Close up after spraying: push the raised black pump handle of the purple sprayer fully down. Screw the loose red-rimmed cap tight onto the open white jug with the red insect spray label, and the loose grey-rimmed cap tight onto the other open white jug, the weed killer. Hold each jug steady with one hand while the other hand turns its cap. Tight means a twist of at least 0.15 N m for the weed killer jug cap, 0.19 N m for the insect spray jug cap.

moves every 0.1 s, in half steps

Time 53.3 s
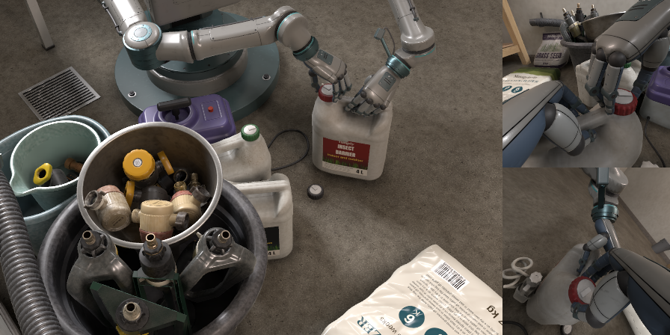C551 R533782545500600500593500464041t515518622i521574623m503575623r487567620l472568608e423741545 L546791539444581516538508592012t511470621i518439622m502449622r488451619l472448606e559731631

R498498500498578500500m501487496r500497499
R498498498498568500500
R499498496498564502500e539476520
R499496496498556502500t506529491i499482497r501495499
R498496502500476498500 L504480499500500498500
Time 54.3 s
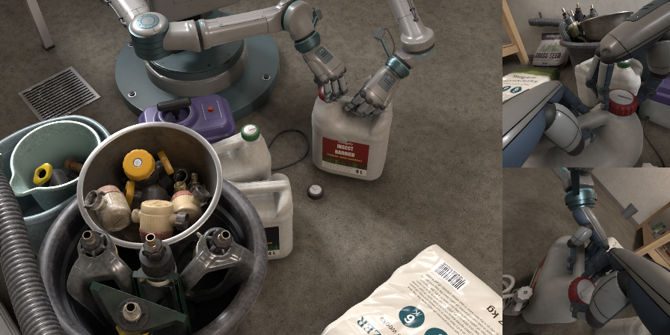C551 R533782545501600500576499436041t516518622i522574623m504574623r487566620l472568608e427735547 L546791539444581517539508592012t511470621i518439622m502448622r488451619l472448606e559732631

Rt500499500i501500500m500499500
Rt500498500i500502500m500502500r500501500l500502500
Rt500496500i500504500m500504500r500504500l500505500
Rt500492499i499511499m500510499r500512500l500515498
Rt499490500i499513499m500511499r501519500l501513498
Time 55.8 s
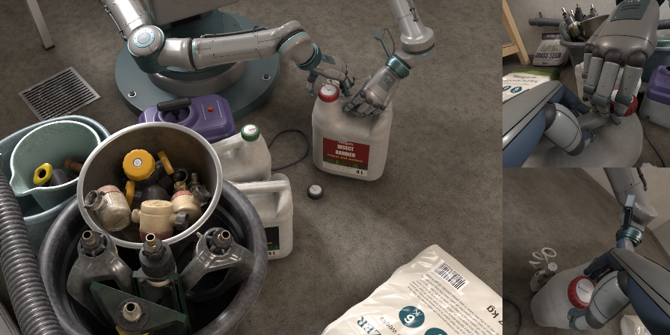C551 R532782545500600500596500527063t515509622i521587623m504587622r488587620l472588605e425745546 L546791539444581516539508592012t510470621i518439622m502448622r488451619l472448606e559731631

hold
hold
R498498498t500505500i500492500m500494500r500495500l500495502
R495500497t500511500i500486500m500488500r500489500l500489503
Ri500486500m500488500r500489500l500489502
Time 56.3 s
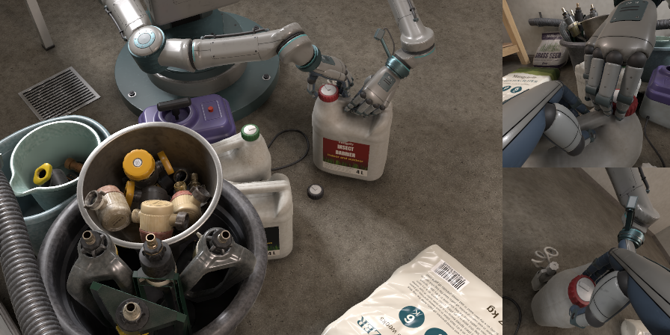C551 R532783545500600500596500528048t515516622i521578623m504578623r488579620l472580607e425745547 L546791539444581516539508592012t511470621i518439622m502448622r488451619l472448606e559731631

R498496500500500500500t500507500i500498500m500489500r500489500l500490502
Rt500498500m500501500r500494500l500495501e500506502
Rt500505499i500494500m501499500
Rt501517496i500486498m501495498
Rt502525493i500482498m500491498
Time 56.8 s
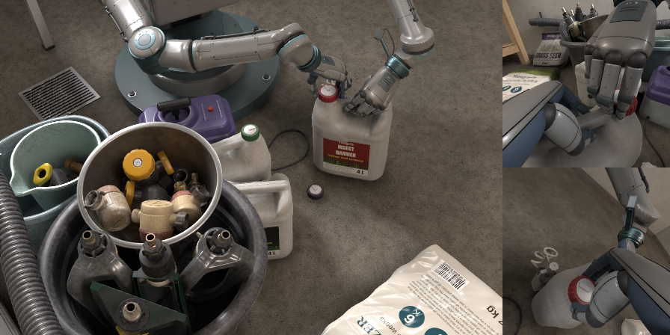C551 R532783545500600500596500528042t516519622i521576623m504576623r488571620l472573608e425746547 L546791539444581516539508592012t511470621i518439622m502449622r488451619l472448606e559731631

Ri499484497
R498496500498504500500t502527491i499479496m500487497r500495500l500495500
R498496500498524500500t502527492i499478496m501486497
R500496500500546500500e483486489
R500498498500556500500
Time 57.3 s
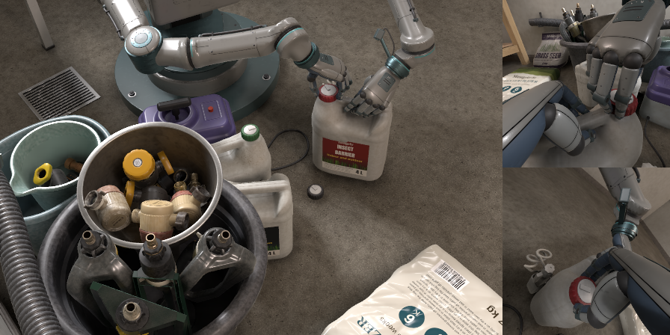C551 R532782545500600501600500507041t510519621i523573623m505576623r488568620l472568608e423744546 L546791539444581516539508592012t510470621i518439622m502448622r488451619l472448607e559731631

R499498496498556500500t508528491i498481496r500494498e488478492
R497498495498544500500t512529491
R496498493498530500500t514529491i497484497
R496498491498524500500
R495498489498524502500t516529491i497487497
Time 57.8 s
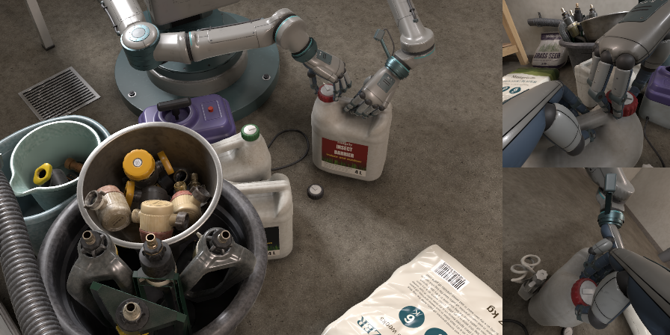C551 R533782546501600501598499479039t508519621i523570623m506576623r487570620l472568608e421740544 L546791539444581517539508592012t510470621i518438622m501448622r488450619l471447607e559731630

R495498489497526503500t517528491i497488497r501493498
R495498489497526503500t518526492i496489498m498487497r501493498
R495498489498526502500t519525492i496491498r501493498e502496502
R495498487498526500500r501493498
R496498491498524500500t502519495i498492499m499484497r502490497l500496500
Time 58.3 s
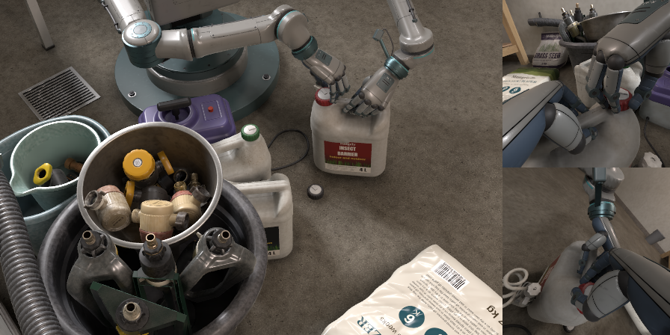C551 R533783545501600501592500462014t527538616i521562621m504572623r486571620l472568608e422739545 L545791539444581517539508592012t514468621i518436623m501448622r488453618l473449606e559731630

R497496495496524501500t491505500i500493499m500489498r501495499l500495500
R495496495497524503500t490498502i500496499r501496499l501495500
R494496493498524502500t491495502i501500500m500492498r501496499 Lr500501499l500499500
R494496493498536500500t493493502i500503501m500492499r501496499e513484505 L511478502
R494496493496546501500t493492503i500504502m500493499r501496499e518484508
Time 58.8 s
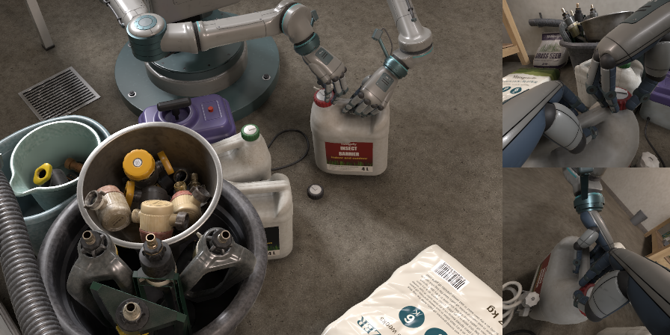C551 R533783545500600501580500440018t520532619i521560622m505572624r487575620l473563608e425735546 L545791539444581516538508592012t515468622i518435623m501448622r488453617l473448606e559731631

R492496493496534501500t495492502i500504501m499494499r501496499 Ll500494501
Rt498494501r501497499
Rt498496500i500502500
Rt499498501i500508500m499498498r500493499l500509500 Ll500497501
R498496500500500500500r500491499
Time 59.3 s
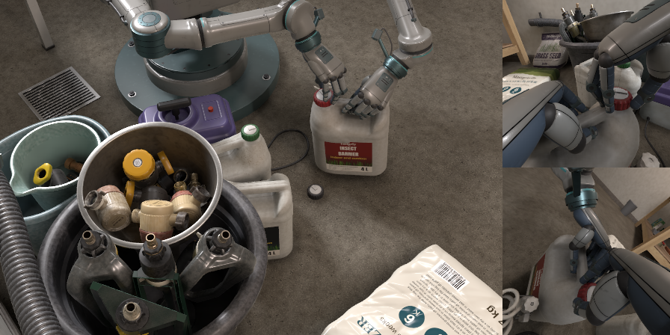C551 R533783546500600501575500434031t515525621i521567623m507573624r488577620l473567608e427734547 L545791539444582516539508592012t515468621i518435623m501448622r488453617l473441608e559731631

Ri500505500m498496498r500490499l500508500
Rr500489498 Ll500503500
R495496495m497494498r500489498
Rr500488498
Rt500492500i500509500m497503499r501498498l500509499 Ll500502500
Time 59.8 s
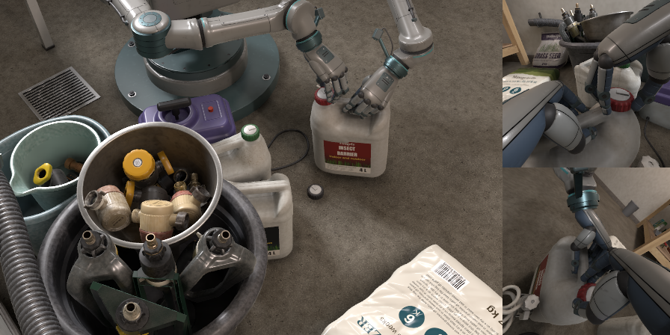C551 R534783546501600502575501434033t515524622i521571623m505573623r487574620l473573608e428734547 L545791539444581516539508592012t514468621i518435623m501447623r488452618l473444607e559731631

Rt500484500i500516500m496512499r501507499l500511498
Rm496515499r501508499
Rr500510500l500508498 Ll500502500
Rm502504501r500507500
Rm503500501
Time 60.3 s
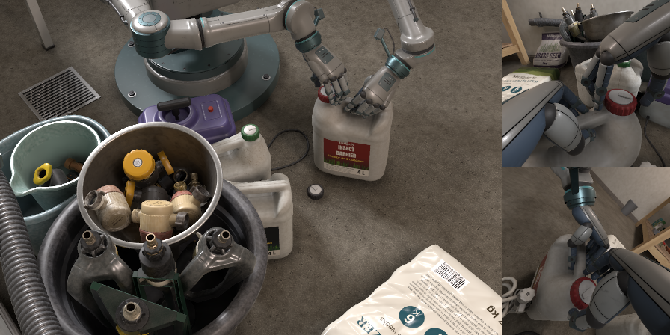C551 R533783546500600501575501433063t515509622i521586623m502588622r488586619l473587605e427734547 L546791540444581516539508592012t511469621i518437623m501447622r488451618l472445607e559731631

hold
Rm501499500
hold
hold
hold
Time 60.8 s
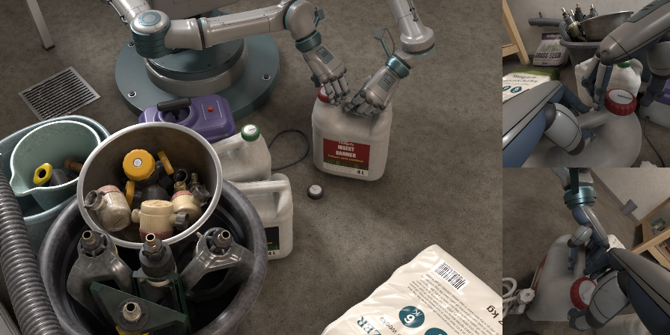C551 R533783546500600501575501433063t515508622i521586623m504587623r488587619l473587605e428734547 L546791540444581516539508592012t511469621i518437623m501447622r488451618l472445607e559731631

hold
hold
hold
R495478497498504500500
R490458494
